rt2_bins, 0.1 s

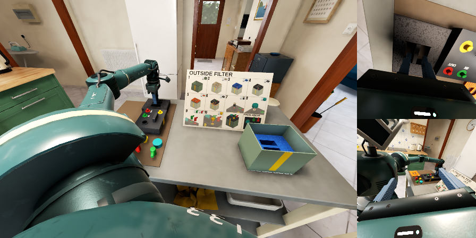R 332 -126 423, -36 93 -7, 86 36 36, 110. L 427 654 67, 1 0 -100, -76 -65 0, 27. Base. Head 48 39. Camera 87 64 455, 52 58 -63, 74 -67 0

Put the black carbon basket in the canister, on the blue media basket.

0 128 128 128 128 128 128 0 128 128 126 128 128 128 191 128 128 128 128 128
